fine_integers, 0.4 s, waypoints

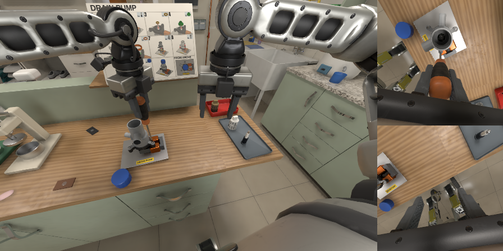R 353 -196 252, 0 0 -100, -41 -91 0, 66. L 466 0 232, 1 2 -100, 71 -70 -1, 29. Base. Head -20 44. Camera 117 -28 473, 68 -25 -69, -34 -94 0
35312,-19640,25200,-30698,6620,-17,6600,46584,2,23179,-28850,-12040,-197,2898,0,0,0,-3503,7666

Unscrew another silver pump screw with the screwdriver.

35301,-19640,25226,-30697,6619,-23,6600,46458,-78,23093,-19921,-23936,46,0,-21,0,0,-3482,7661
